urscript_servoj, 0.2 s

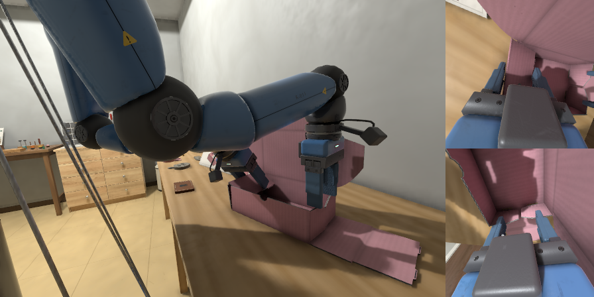R joints -6 16 88 0 -103 -100, 527 -165 78, 0 0 -100, 96 29 0, 65. L joints -37 -3 100 -25 -69 61, 479 21 62, 60 4 -80, 29 -94 18, 59. Torso joints 736. Base. Camera 178 -442 264, 40 90 -18, 90 -42 -7
servoj([-0.1125, 0.2755, 1.5320, -0.0024, -1.8059, -1.7520]) # right
rq_move(79) # right
servoj([-0.6521, -0.0592, 1.7537, -0.4358, -1.2090, 1.0653]) # left
rq_move(95) # left
set_torso([0.736])
set_base([0.000, 0.000, 0.0000])

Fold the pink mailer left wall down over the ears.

servoj([-0.1115, 0.2781, 1.5071, 0.0004, -1.7897, -1.7528]) # right
rq_move(80) # right
servoj([-0.6584, -0.0313, 1.6728, -0.4714, -1.2158, 1.0662]) # left
rq_move(144) # left
set_base([0.000, 0.000, -0.0001])
